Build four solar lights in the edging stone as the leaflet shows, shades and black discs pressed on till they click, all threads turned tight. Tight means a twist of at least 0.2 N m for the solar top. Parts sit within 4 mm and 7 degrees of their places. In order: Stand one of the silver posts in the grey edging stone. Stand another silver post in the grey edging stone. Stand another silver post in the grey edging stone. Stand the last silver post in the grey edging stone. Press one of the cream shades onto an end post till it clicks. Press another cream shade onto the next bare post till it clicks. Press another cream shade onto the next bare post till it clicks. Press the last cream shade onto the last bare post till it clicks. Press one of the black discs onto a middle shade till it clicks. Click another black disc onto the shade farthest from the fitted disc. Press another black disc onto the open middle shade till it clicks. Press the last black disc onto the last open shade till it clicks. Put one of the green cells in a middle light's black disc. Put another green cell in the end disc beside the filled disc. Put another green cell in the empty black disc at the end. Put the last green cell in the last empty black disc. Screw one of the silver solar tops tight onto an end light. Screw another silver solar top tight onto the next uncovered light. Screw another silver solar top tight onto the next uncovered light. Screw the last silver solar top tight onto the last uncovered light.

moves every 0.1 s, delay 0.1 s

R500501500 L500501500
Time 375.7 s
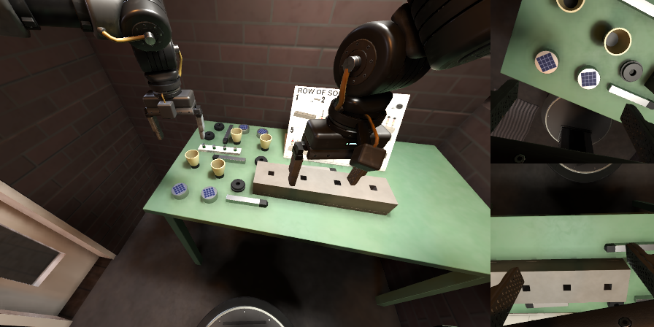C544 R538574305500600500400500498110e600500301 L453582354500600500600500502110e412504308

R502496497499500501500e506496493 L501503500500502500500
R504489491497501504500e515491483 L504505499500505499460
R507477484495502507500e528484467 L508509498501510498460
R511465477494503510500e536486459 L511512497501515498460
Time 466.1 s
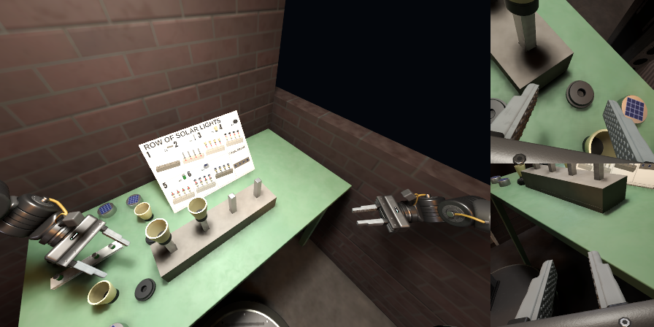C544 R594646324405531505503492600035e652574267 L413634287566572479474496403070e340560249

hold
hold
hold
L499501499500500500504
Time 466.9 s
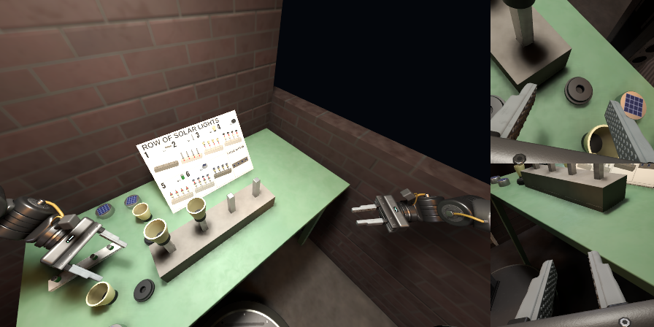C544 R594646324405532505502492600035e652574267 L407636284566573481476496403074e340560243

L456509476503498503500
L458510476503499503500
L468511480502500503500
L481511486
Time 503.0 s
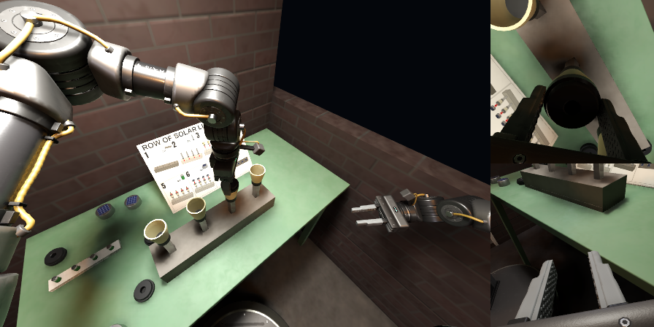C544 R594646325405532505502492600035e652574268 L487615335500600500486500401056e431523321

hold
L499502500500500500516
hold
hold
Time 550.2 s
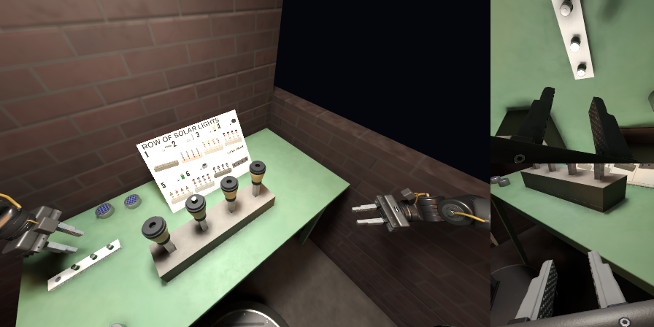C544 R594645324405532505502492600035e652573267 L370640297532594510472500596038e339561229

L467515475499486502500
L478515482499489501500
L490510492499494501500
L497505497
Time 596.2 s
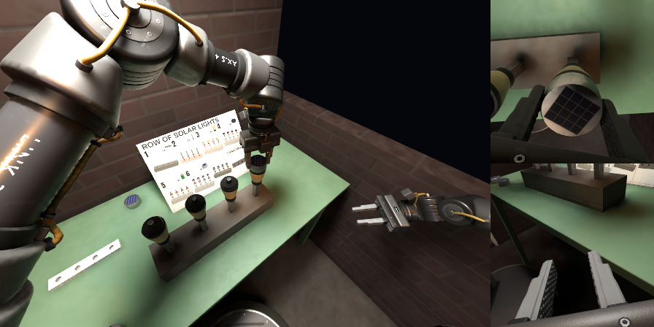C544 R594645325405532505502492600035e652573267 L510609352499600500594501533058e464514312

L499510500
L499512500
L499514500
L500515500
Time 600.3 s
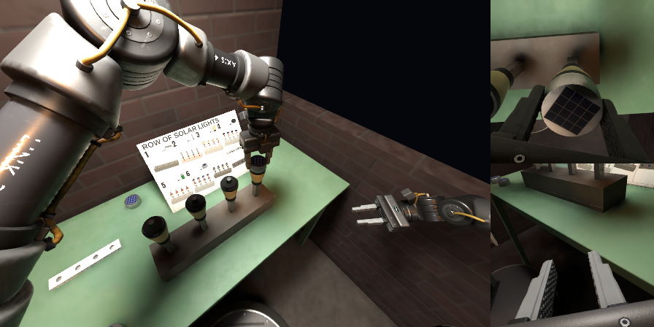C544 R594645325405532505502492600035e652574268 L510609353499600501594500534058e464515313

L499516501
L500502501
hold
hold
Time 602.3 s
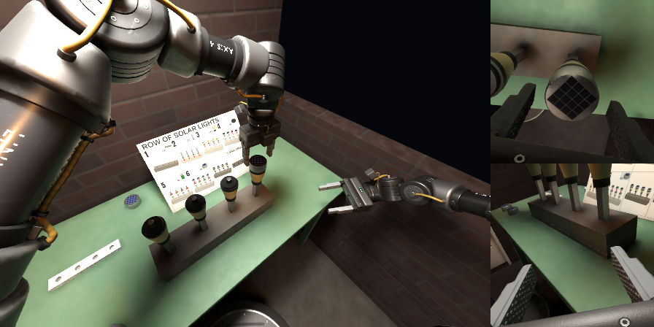C544 R564633336402521494493496600080e643579283 L510603352500600500576500565076e462513312

R463486513498498504500 L500502500500444500500
R463486513499498504500 L499501500500444500500
R463486514499499503500 L499501499500443500500
R464485514499499503500 L500501499500444500500
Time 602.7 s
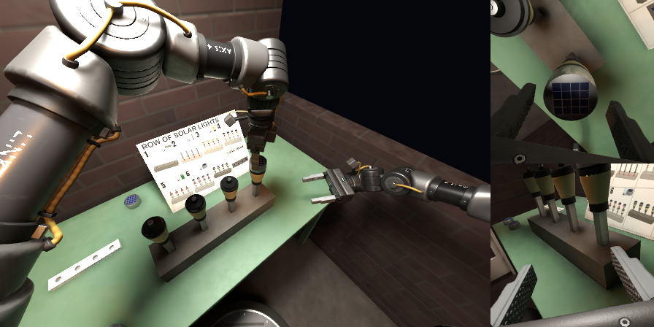C544 R549627342402515491490498600080e637582290 L510603352501600500509500600076e460518315

R463484514499499503500 L500501500500444500500e500508504
R464485513499499503500 L500501500500444500500e501504502
R464484513499499503500 L500501500500443500500e501500500
R464484512499499503500 L500501499500443500500e501498499
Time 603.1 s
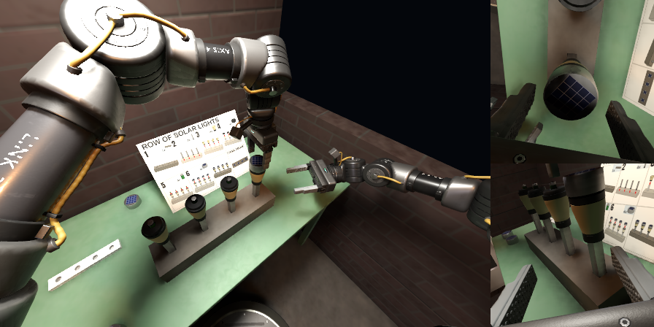C544 R533620348401511488488500599080e630584298 L510603352501600500429500571076e459521317

R465485511500499503500 L499501500500444500500
R469487510500500502500 L500501500500444500500e501500500
R476489508 L500501500500443500500e502498499
R484492506500500501500 L500501499500443500500e502494497
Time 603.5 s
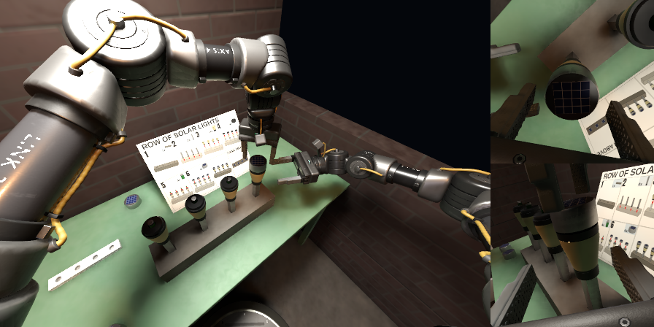C544 R521615352401508488488500599080e624585303 L510603352500600500400500501076e460521316

R492496502500500501500 L500501499500443500500
L500501500500443500500e501500500
L500501500500444500500e501499499
L500501500500448500500e501498499
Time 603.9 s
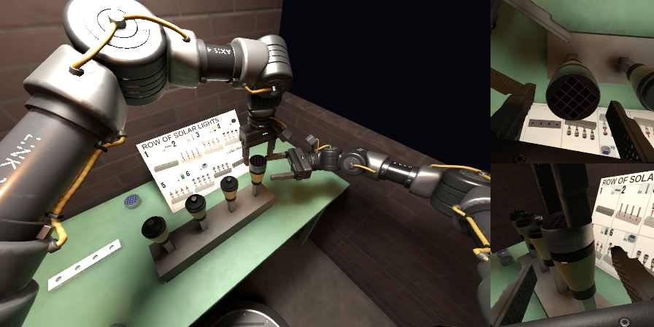C544 R518613353401507487487500599080e622585305 L510603352500600500428500430076e460521316

L500501499500465500500
R500501500 L500501500500485500500
L499501500
hold
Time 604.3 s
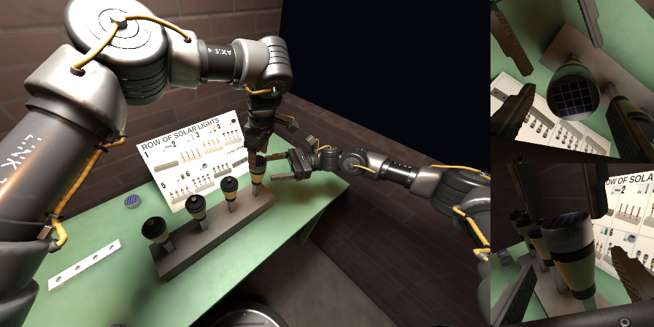C544 R519614353401507488488500599080e622585305 L510603352500600500453500411076e460521317

hold
R493501499500500500497
R486502498
R480502498
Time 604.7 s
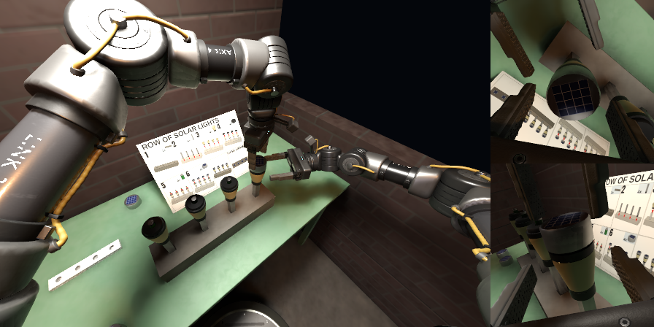C544 R515614352401507487487500599077e621586306 L510603352500600500453500412076e460521317

R480502498500500500496
R482502498
R485502497500500500497
R487501498
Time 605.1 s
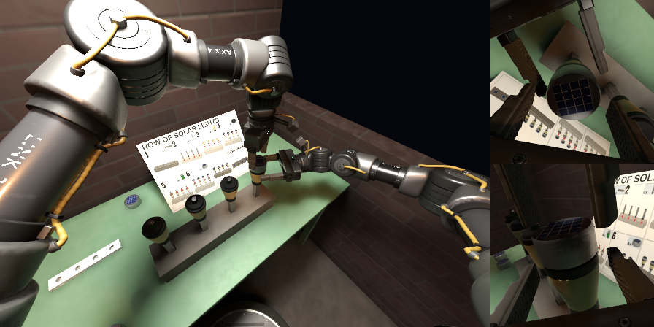C544 R508614351401507487487500599070e617588308 L510603352500600500453500412076e460521317

R489501498
hold
hold
R500501500
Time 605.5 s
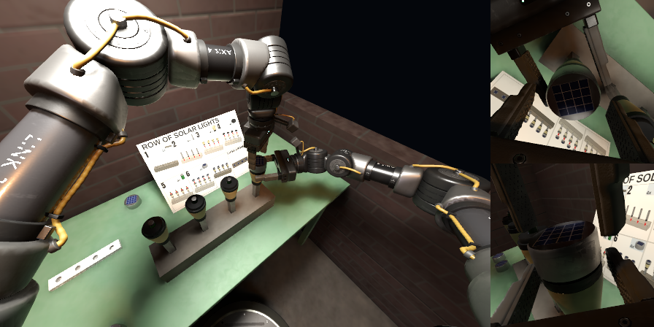C544 R506614351401507487487500599070e616588308 L510603352500600500453500412076e460521317

R500501500500500500460
R500501500500500500460
R500501500500500500460
R500501500500500500460
R500501500500500500490
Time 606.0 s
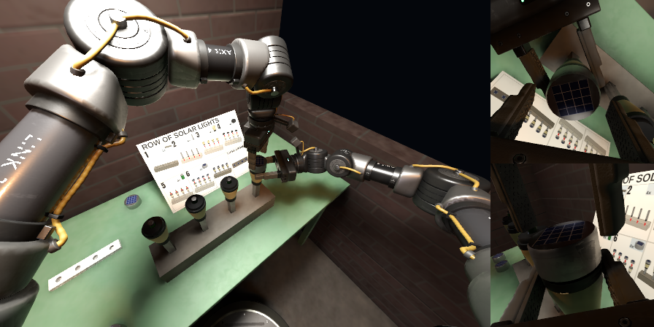C544 R506614351401507487487500599055e616588308 L510603352500600500453500412076e460521317

R500501500500500500490
R499501500500500500490
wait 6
R500503500
hold
R500504500
R500505500
R500506500
R500507500
R500508500
hold
R500509500
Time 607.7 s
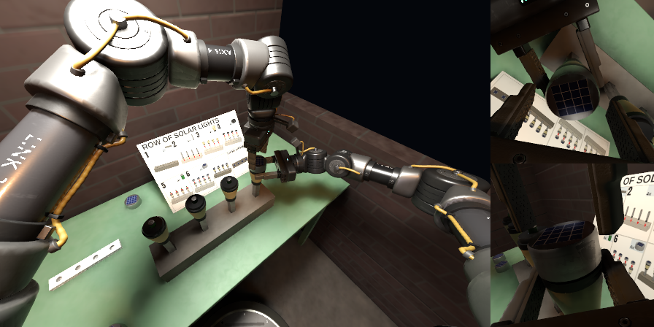C544 R506614352401506487487499599055e615589309 L510603352500600501453500412076e460521317

R500510500
hold
R500511500
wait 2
R500512500
R500513500
R500515500
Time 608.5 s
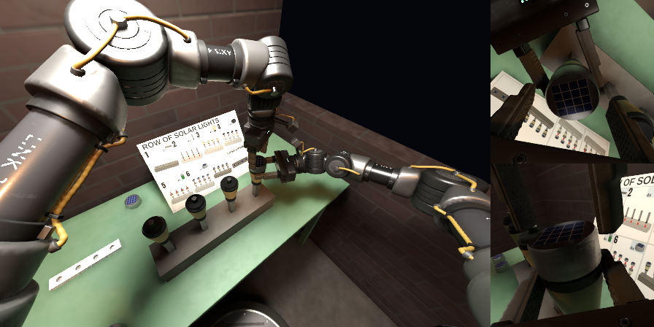C544 R506614352401505487487499599055e615589309 L510603352500600501453500412076e460521317

R500516500
R500517501
R500518501
R501518501
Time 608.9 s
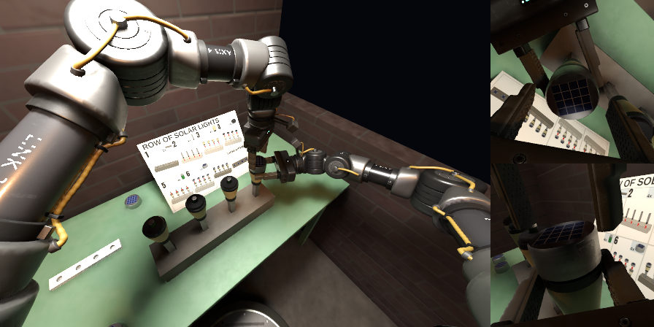C544 R506615352401504487487498599055e615590309 L510603352500600501453500412076e460521318

R501519500
R501520500
hold
hold
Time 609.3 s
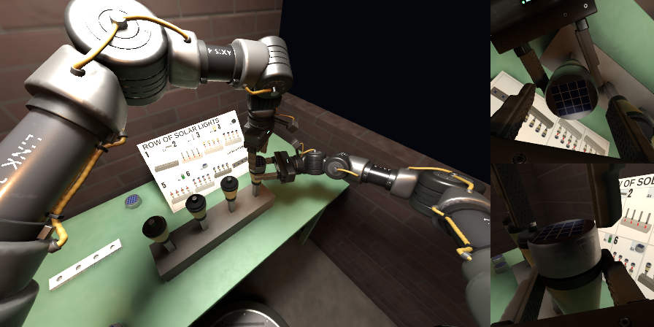C544 R506616352401504487487498599056e615590309 L510603352500600501453500412076e460521318

hold
hold
R501512500
R501507500
R501503501
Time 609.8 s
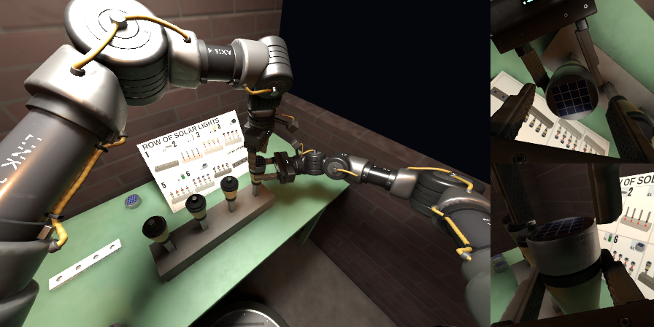C544 R506616352401505487487498599055e615590309 L510603352500600501453500412076e460521317

R501498501
R501492500
R500487499
R500486499
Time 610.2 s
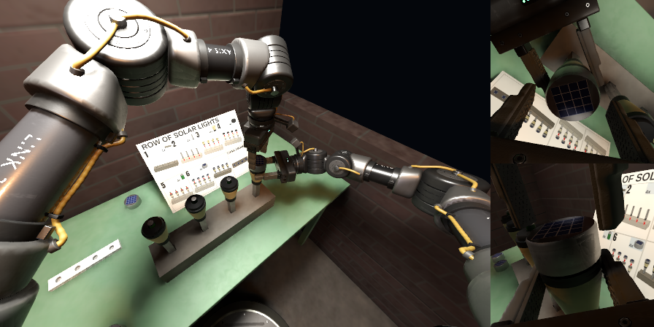C544 R506613351401507487487499599055e616588308 L510603352500600500453500412076e460521316

R500488499
R500492500
R500497499
R500500499
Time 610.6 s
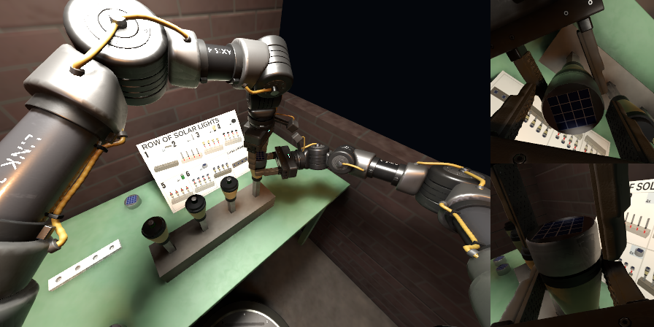C544 R506609351401507487487500599055e617586308 L510603352500600500453500412076e460521316

hold
hold
R500506499
R500511499
R500514499
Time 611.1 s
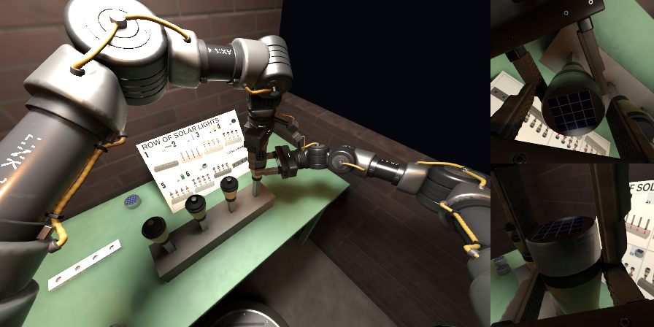C544 R506611351401507487487499599055e616587308 L510603352500600500453500412076e460521317

R500513500
R500512500
R500510500
R500507499
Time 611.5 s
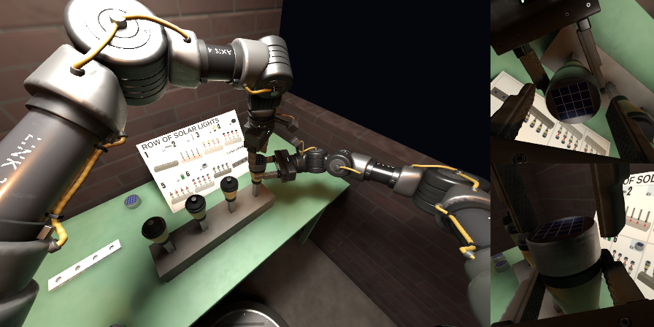C544 R506615351401507487487499599055e615589308 L510603352500600500453500412076e460521316

R500505499
hold
R500504500
hold
